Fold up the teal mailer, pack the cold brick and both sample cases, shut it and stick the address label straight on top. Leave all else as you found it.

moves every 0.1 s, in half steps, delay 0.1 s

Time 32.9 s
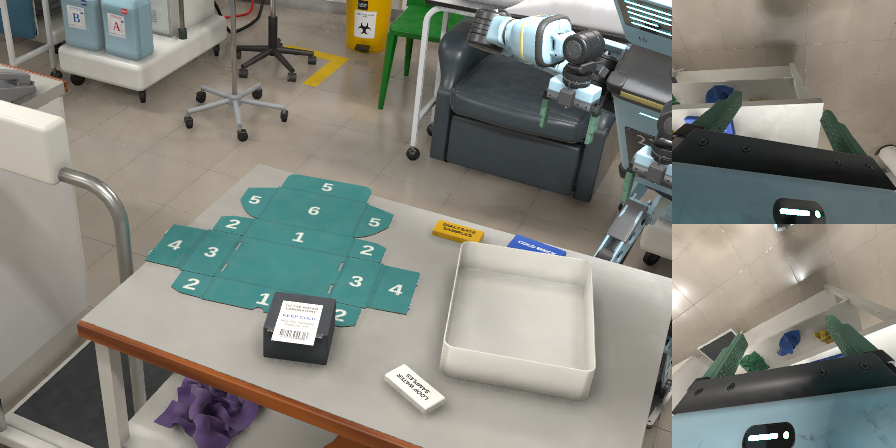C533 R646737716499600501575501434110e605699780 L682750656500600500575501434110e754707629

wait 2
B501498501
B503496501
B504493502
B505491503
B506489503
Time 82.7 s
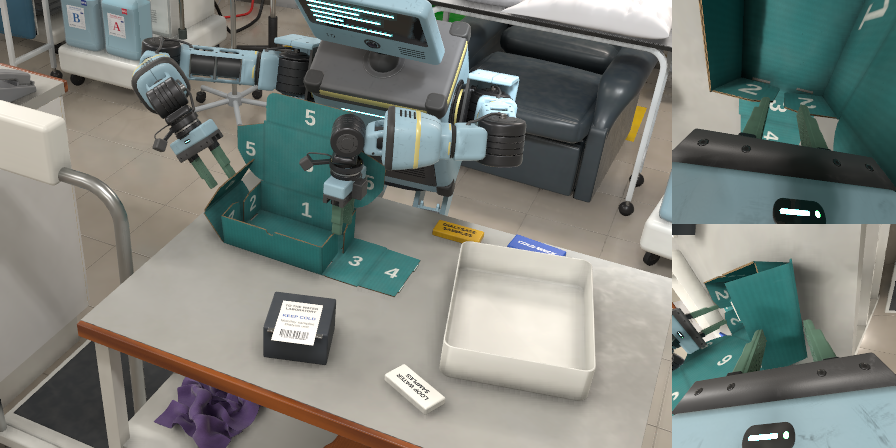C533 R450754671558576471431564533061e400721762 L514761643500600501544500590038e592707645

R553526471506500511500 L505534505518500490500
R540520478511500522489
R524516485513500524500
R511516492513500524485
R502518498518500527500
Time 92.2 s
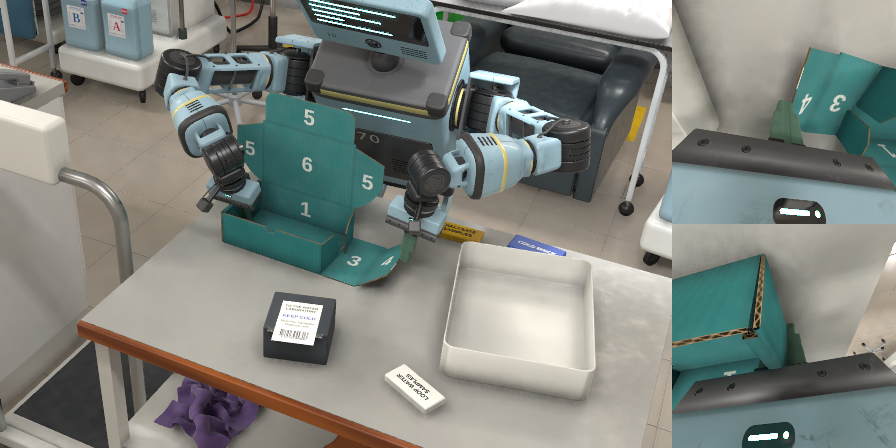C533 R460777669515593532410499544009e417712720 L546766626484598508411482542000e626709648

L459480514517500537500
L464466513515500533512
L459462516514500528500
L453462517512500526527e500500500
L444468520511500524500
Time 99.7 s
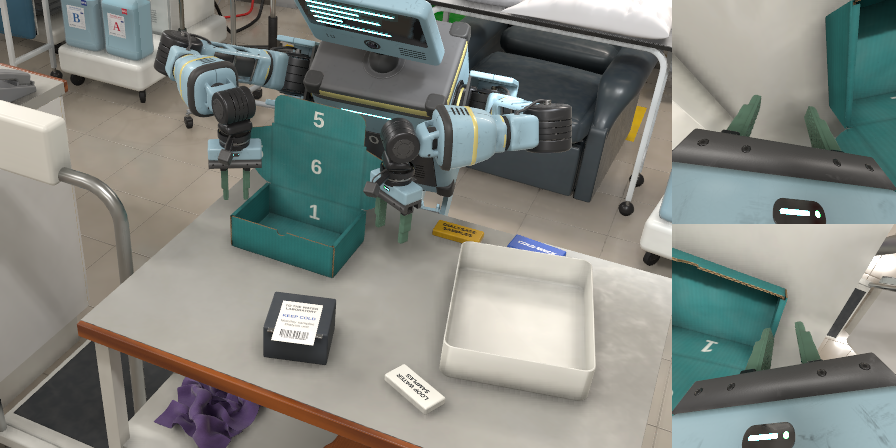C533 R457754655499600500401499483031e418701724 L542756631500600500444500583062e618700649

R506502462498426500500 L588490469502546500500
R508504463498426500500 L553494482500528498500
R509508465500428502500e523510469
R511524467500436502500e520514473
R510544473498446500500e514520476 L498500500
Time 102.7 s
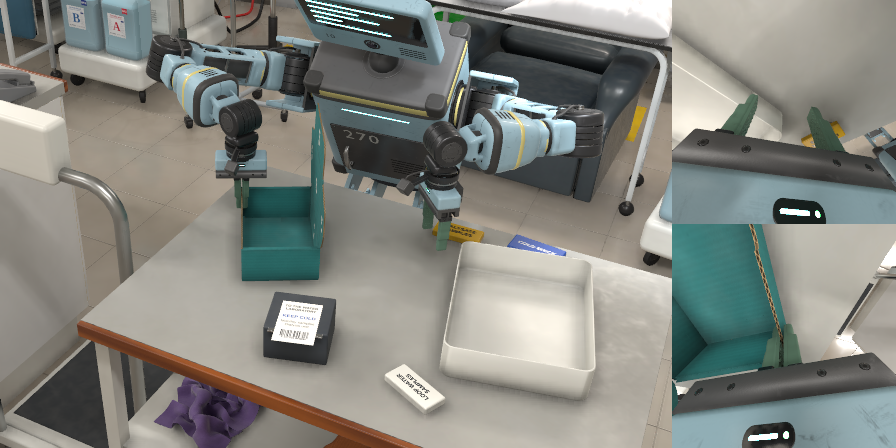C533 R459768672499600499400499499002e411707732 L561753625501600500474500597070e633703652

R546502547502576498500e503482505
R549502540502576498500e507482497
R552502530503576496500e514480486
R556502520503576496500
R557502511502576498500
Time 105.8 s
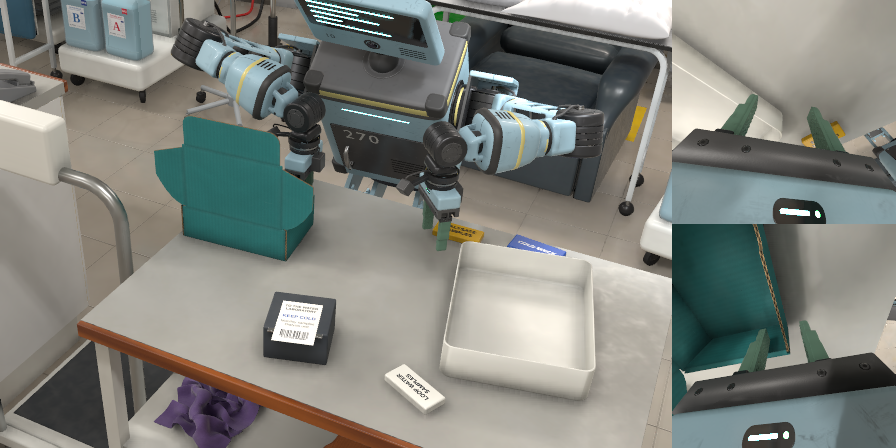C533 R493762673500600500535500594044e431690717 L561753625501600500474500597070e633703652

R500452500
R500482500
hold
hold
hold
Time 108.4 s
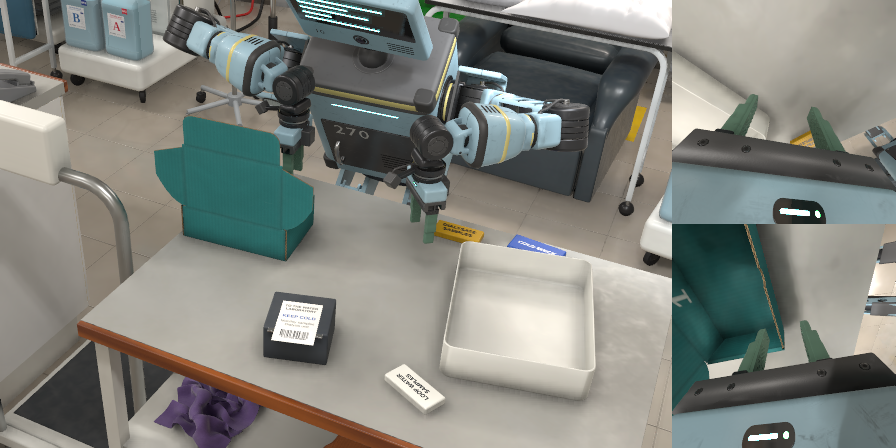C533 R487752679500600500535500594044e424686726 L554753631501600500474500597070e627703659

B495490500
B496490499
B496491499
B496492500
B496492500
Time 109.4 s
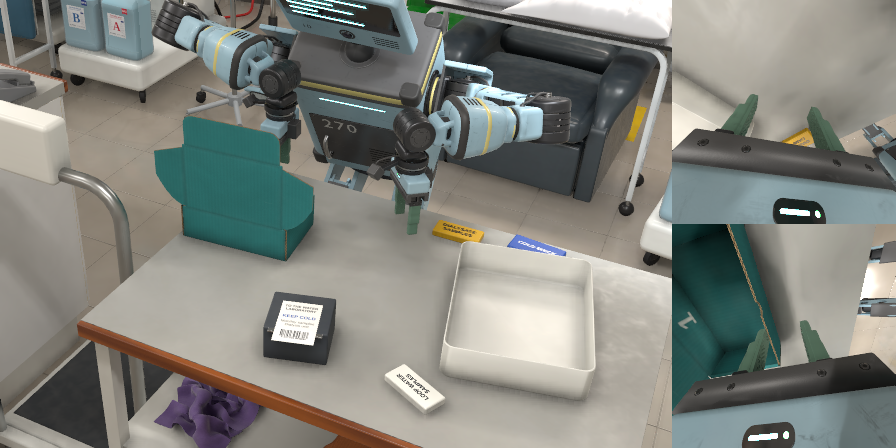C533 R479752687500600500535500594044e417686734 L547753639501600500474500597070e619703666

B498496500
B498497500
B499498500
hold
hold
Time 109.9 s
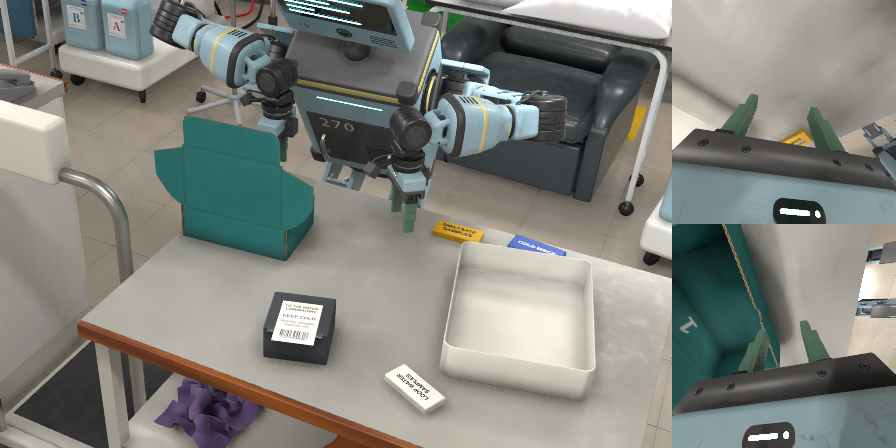C533 R477752688500600500535500594044e415686735 L545753641501600500474500597070e618703667

B500499500
hold
hold
B499499500
B499498500
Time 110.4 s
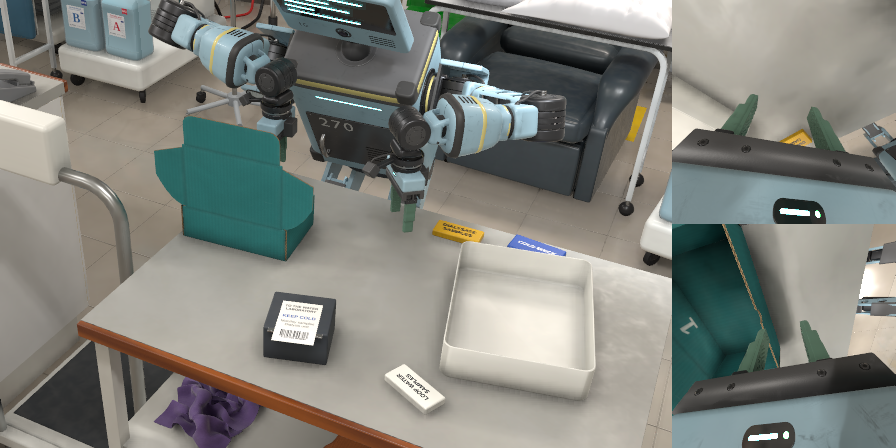C533 R477752688500600500535500594044e415686735 L545753641501600500474500597070e617703668

B499498500
B499498500
B499497500
B499497500
B498497500
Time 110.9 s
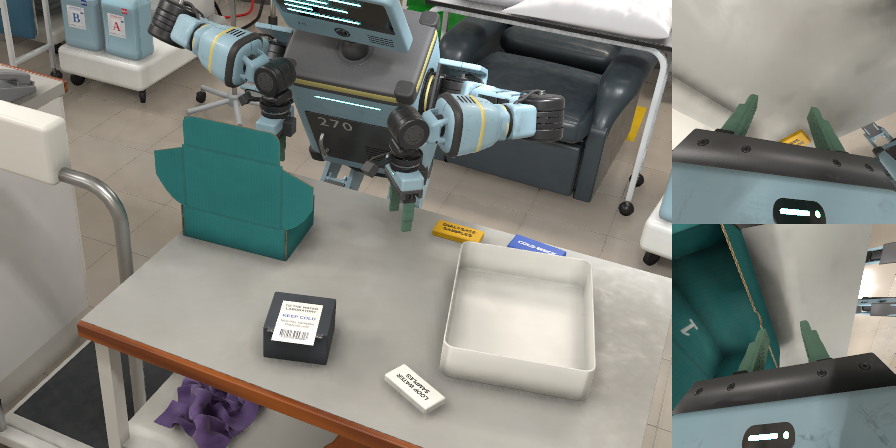C533 R476752689500600500535500594044e414686736 L544753641501600500474500597070e616703669

B498497500
B499496500
B499496500
B498496500
B498496500
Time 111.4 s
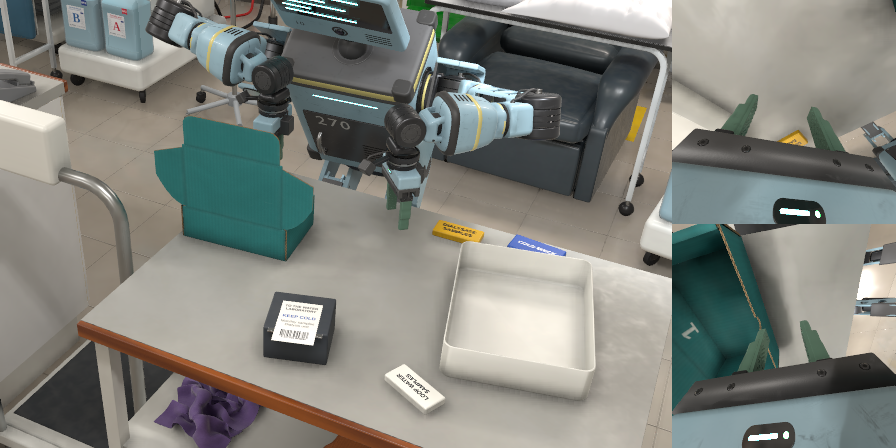C533 R475752691500600500535500594044e413686738 L542753643501600500474500597070e615703670

B498496500
B498496500
B498495500
B498495500
B498495500
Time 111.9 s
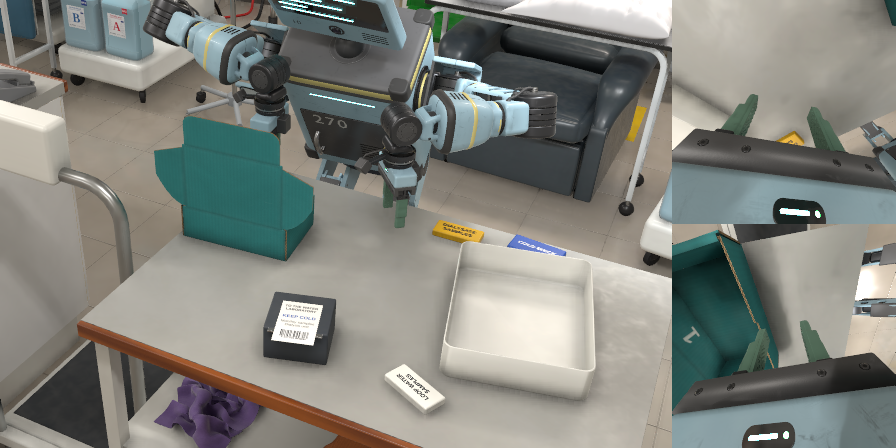C533 R473752693500600500535500594044e411686740 L541753645501600500474500597070e613703672

B498495500
B500500500
hold
hold
hold
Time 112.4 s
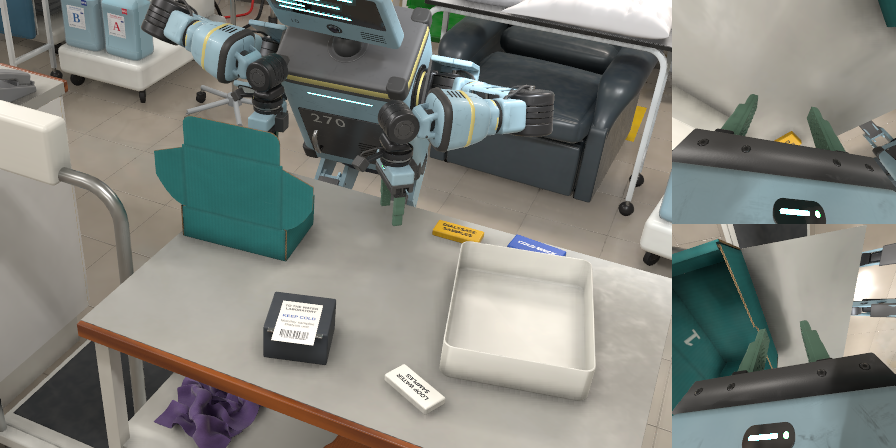C533 R472752694500600500535500594044e410686740 L540753646501600500474500597070e612703673

hold
hold
hold
hold
hold
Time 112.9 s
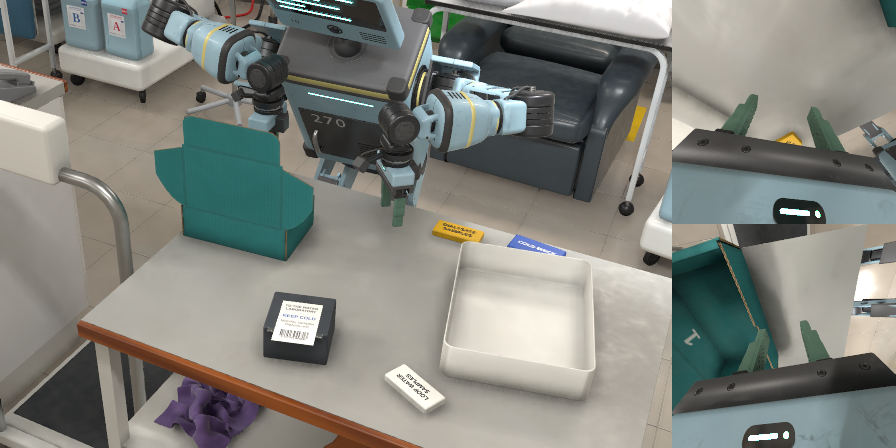C533 R472752693500600500535500594044e410686740 L540753645501600500474500597070e612703673

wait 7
B501501500
B501503500
B502505500
B502505500
L502500500500500500503 B500500500
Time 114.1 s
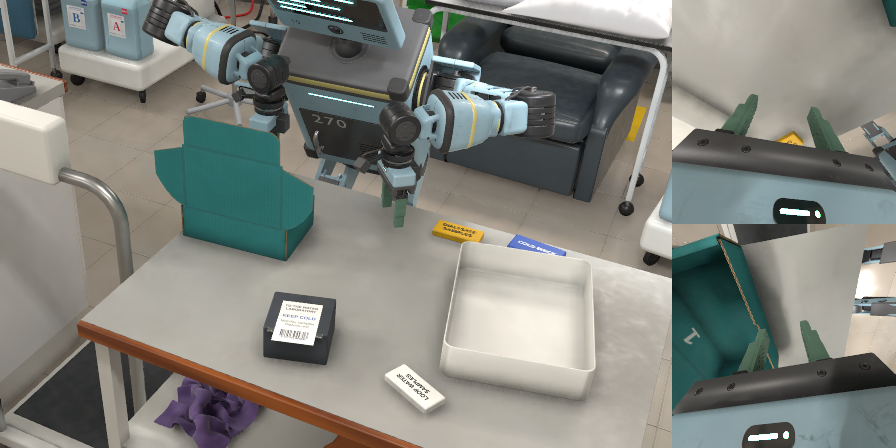C533 R473752693500600500535500594044e411686739 L541753645501600500474500597070e613703672

R484494500498478498500 L528500502500508500500
R461486502495446493500e457538518 L566496508500520500505
R452482499493430493500e444554524 L598496508500528500500
R450482495493426493500e451546527 L616500507500530500504
R450482497493424495500e461534529 L618500507502532500500
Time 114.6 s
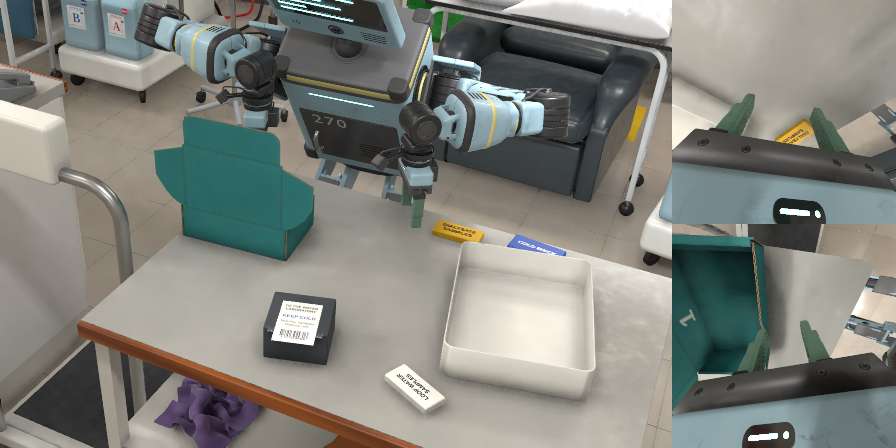C533 R466749692504600498503502600044e403693743 L554753646501600500487500599078e624706677

R450482499491426495497e465530531 L616498509502532500505
R448482498489426494500e469526534 L618498509500532500500
R450480497489424494500 L618498509500532500504
R450480497486424496500 L618502509500534498500
R450482497484426496500 L618506507500534498500
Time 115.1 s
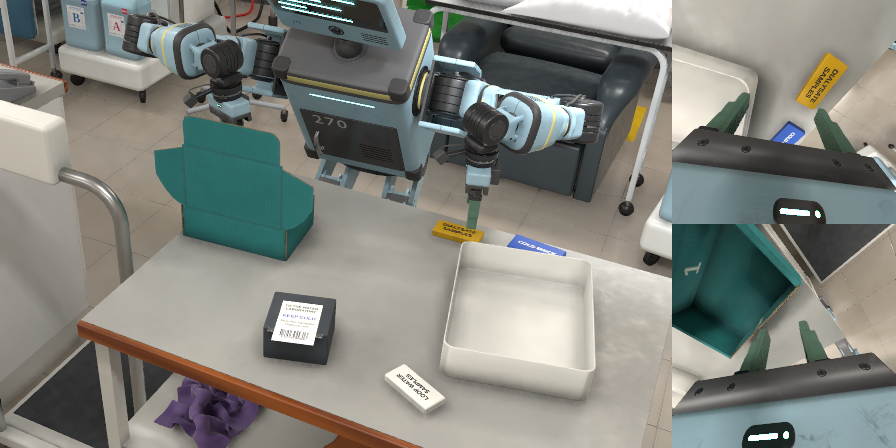C533 R452744692512599496437511577041e394702752 L586752648499600500517500599091e646717694

R450482499484426498500 L614520509502534498500
R450480499484426498500 L610536508502532500500
R450480497482426497500e484516526 L598544507500530500500
R448482496480426499500e486512526 L584546506500528498500
R448480498478426499500e489512523 L552534504500518498500
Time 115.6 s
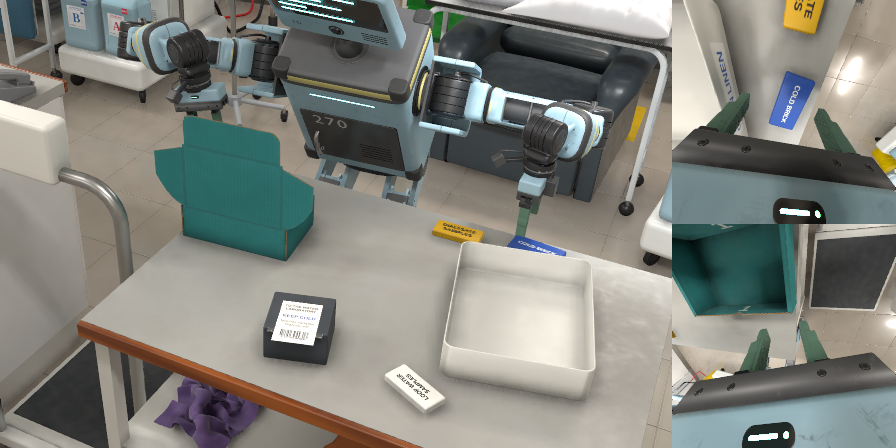C533 R438738691521598493404521516041e388708759 L617759650499600500546500589091e658728712

R450482499480428499500 L520514501
R448482496478428501500
R448482496476428500500
R448480496476428500500
R450480497474428500500
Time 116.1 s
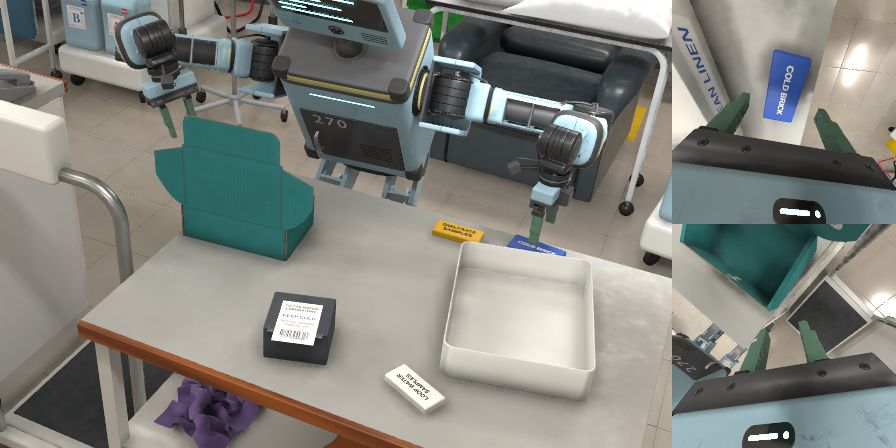C533 R424733690528595490417519447041e385712764 L624764650500600500553500585091e660731716

R450480497471430502500e496502512
R450480499471430502500
R465486501479450503500
R486496498
hold
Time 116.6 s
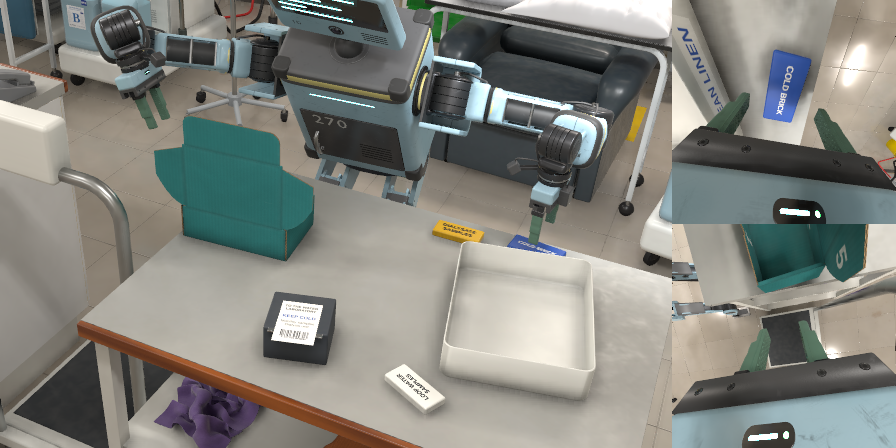C533 R412728690535593487461502408041e384714766 L624764650500600500553500585091e660731716

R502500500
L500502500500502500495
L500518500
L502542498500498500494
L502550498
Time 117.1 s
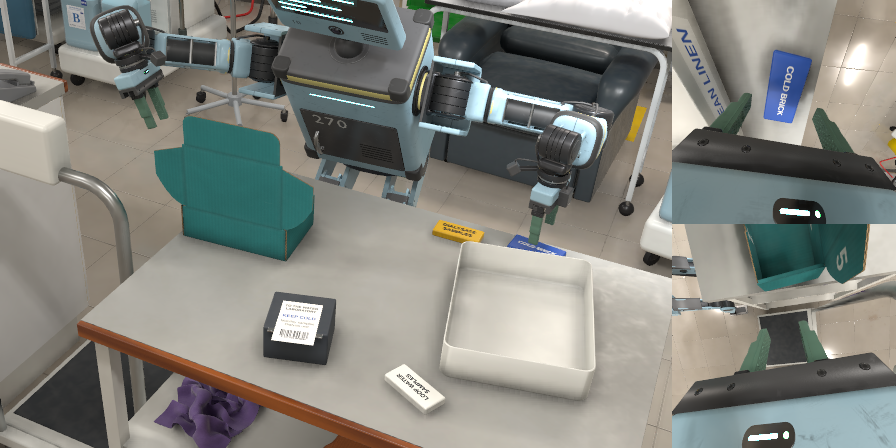C533 R411728690535593487465500406041e384714766 L624765650500600500554500584086e660731716

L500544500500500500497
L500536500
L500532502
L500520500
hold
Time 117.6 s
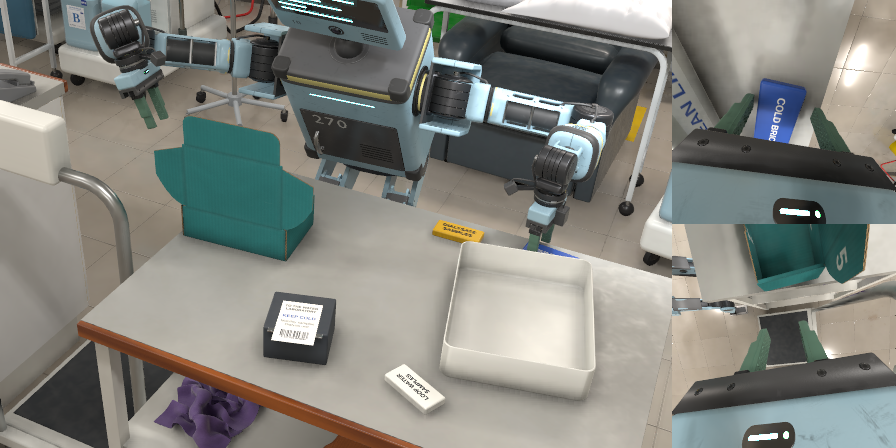C533 R411728690535593487465500406041e384714766 L624777650500600500553500585080e660732718

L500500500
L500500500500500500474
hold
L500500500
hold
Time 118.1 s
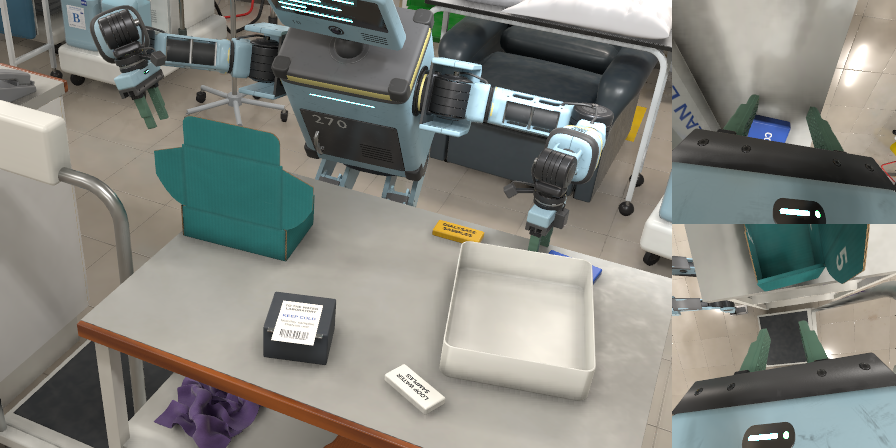C533 R411728690535593487465500406041e384714766 L624778650500600500553500585060e660732718

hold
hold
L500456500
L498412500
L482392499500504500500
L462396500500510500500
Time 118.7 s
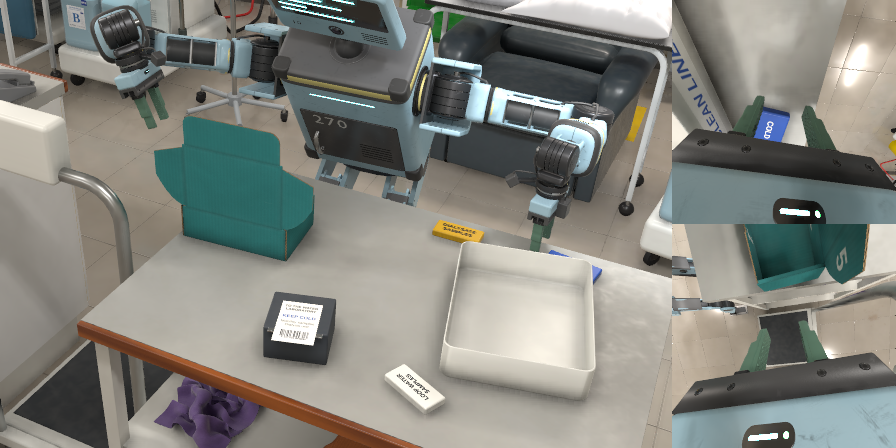C533 R411728690535593487465500406041e384714766 L624768650500600500553500585054e660731717

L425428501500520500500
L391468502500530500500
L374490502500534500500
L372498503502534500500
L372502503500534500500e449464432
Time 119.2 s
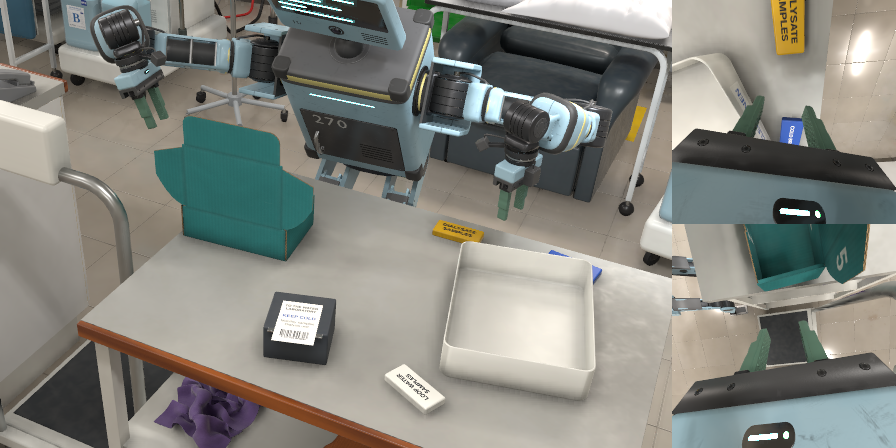C533 R411728690535593487465500406041e384714766 L601752651500600500570500571054e653723702

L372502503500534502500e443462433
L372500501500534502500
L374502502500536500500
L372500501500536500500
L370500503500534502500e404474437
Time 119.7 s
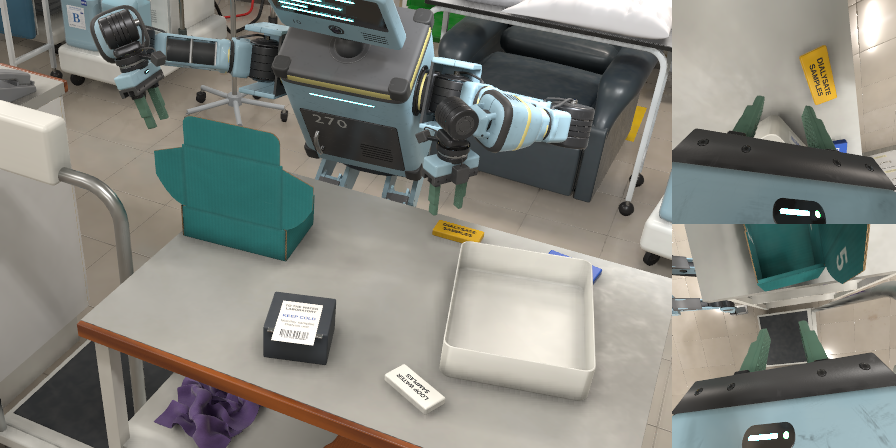C533 R411728690535593487465500406041e384714766 L569752652501600500588500548054e635714682

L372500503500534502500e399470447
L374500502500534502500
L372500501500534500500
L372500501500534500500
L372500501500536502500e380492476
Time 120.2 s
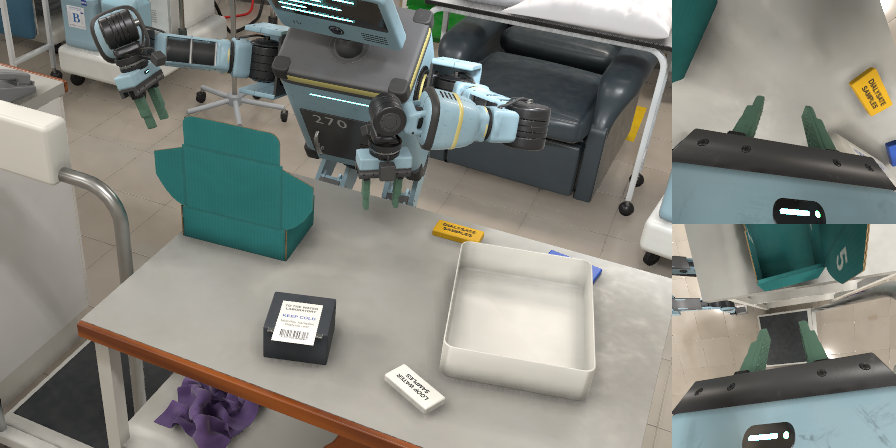C533 R411728690535593487465500406041e384714766 L531752653501600500599499513054e606708667

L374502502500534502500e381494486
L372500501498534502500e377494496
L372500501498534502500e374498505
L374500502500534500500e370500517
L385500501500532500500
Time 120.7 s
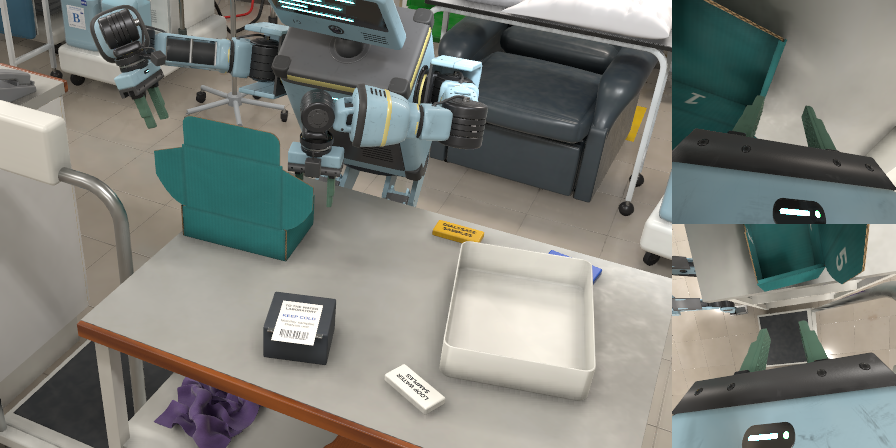C533 R411728690535593487465500406041e384714766 L495752654500600500598500480054e571707665

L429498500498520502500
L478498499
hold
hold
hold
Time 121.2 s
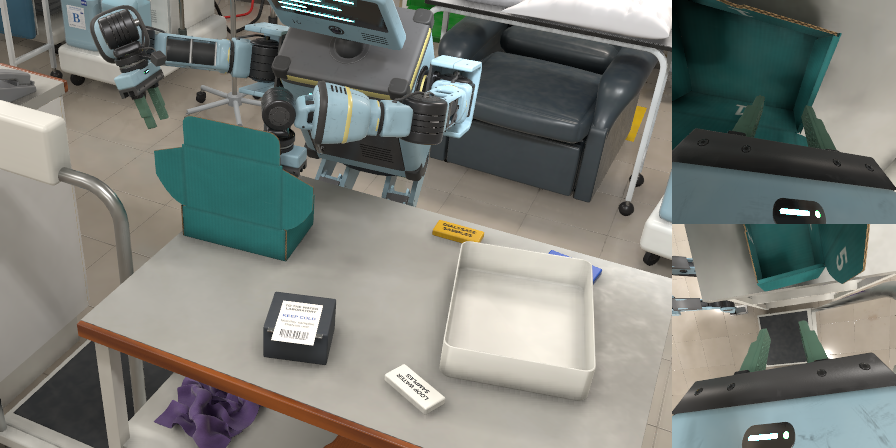C533 R411728690535593487465500406041e384714766 L479753654500600500594500465054e555707668

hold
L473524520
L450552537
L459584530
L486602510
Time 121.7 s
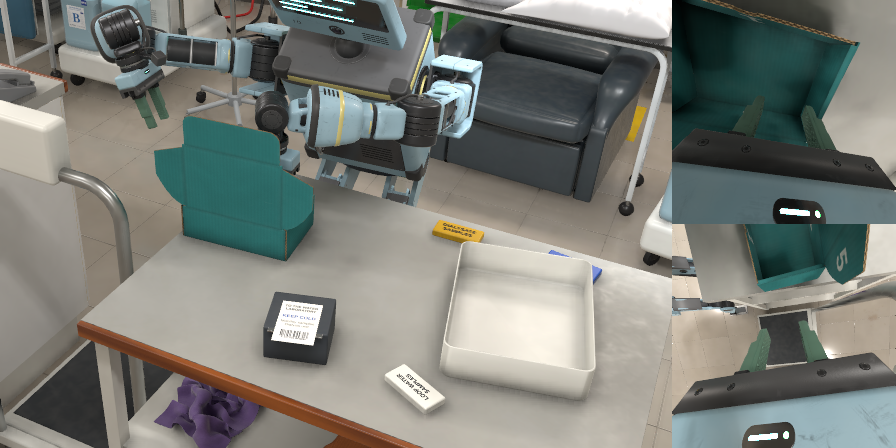C533 R411728690535593487465500406041e384714766 L475756657500600500594500465054e550710669

L502588500
L502556498500502500517
L500526500
hold
hold
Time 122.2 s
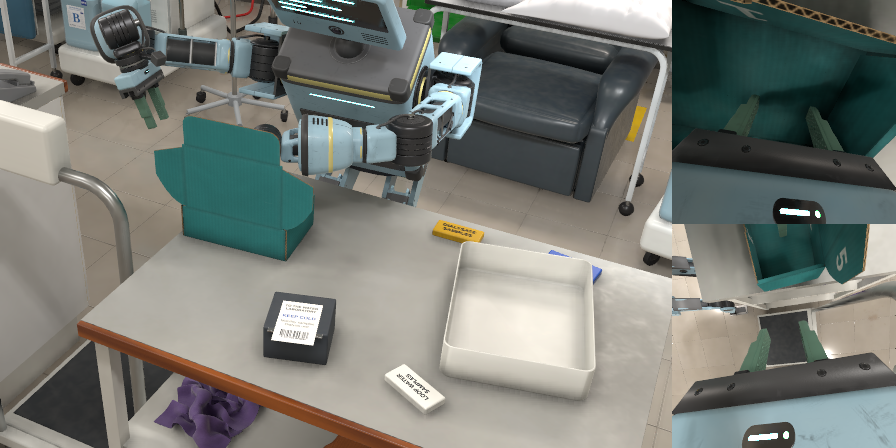C533 R411728690535593487465500406041e384714766 L472777660500600500594500465071e549720668

L500492500
L500452500
L500410500500500500503
L500390500
L500396500
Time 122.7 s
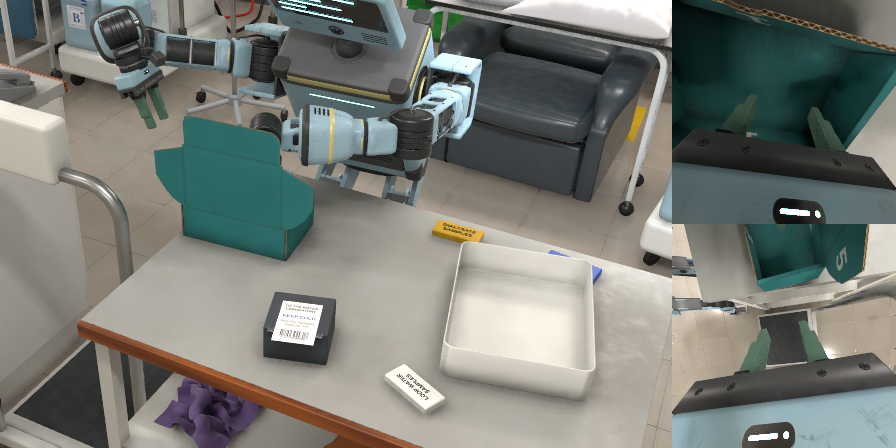C533 R411728690535593487465500406041e384714766 L472767659500600500594500465071e549715669

L500436500
L500480500
L500500500
hold
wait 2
L540500502500482500500e547492485
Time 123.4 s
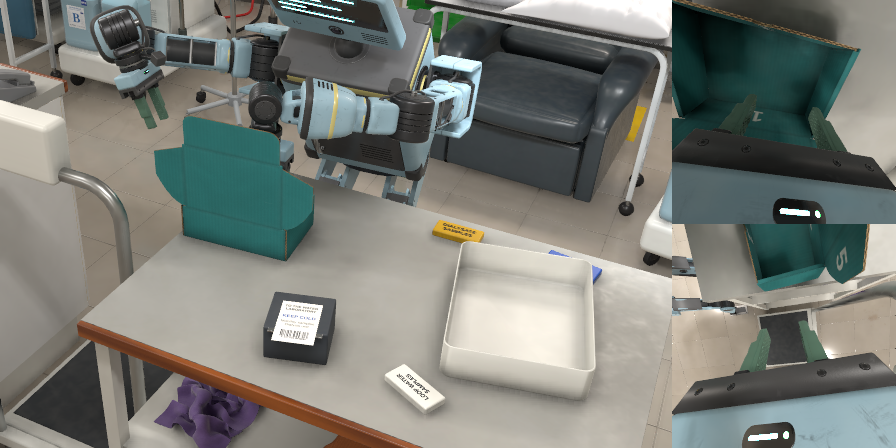C533 R411728690535593487465500406041e384714766 L472752660500600500594500465074e548708671

L584500504500464500503e591486471
L611500504500456502500e616490469
L618500506502454502500e619490477
L620500508502452500500
L618500507500452498503
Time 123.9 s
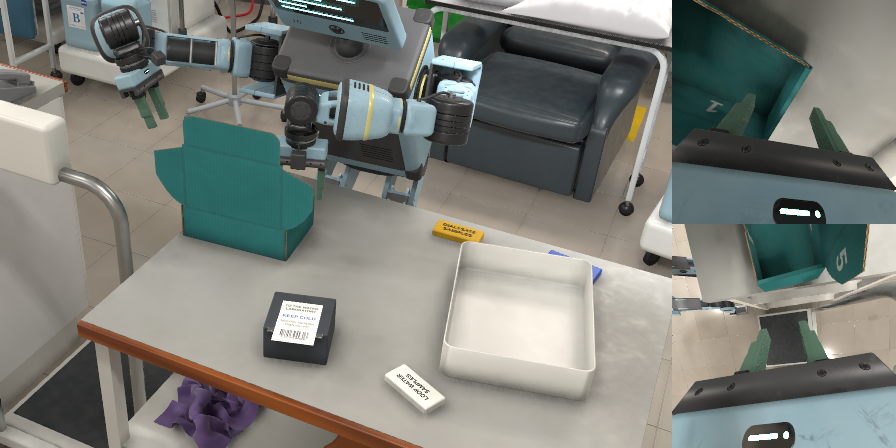C533 R411728690535593487465500406041e384714766 L494752660499600500600501494077e571705665

L620500508500452498500
L620500508502452500500
L620500506502452500500
L620500506500452500503e616504533
L620500508500452498500e615504543
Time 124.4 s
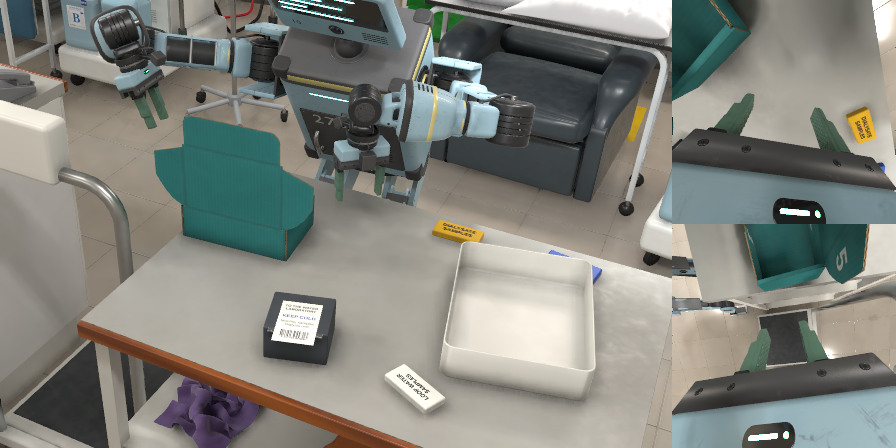C533 R411728690535593487465500406041e384714766 L526752662499600500592501539080e603706667

L618502507502452498500
L616510507502452498500
L617518505500452500500
L614530507500452500500
L608540508500454498500
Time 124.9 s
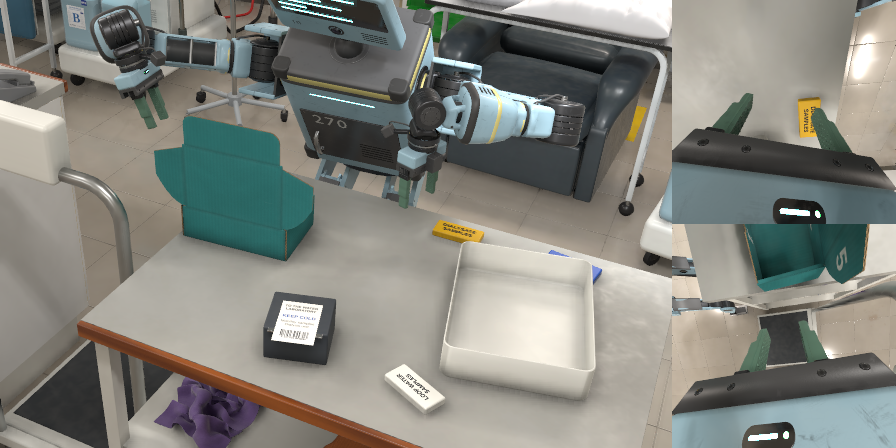C533 R411728690535593487465500406041e384714766 L558754664499600500565501576083e633712681

L594542506500458498500
L580538504500464498500
L548524503500480500500
L514508500500494500500
hold
